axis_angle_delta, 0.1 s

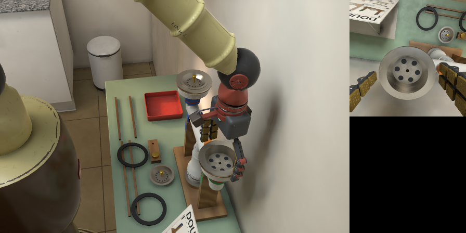R 582 -171 323, -1 0 -100, -21 98 0, 125. Camera 351 -675 1011, 15 69 -71, 98 -19 2

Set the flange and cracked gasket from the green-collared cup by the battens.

position: 0.0 0.0 0.0; rotation: 0.42 -0.91 0.06 0.1; gripper: 10.5
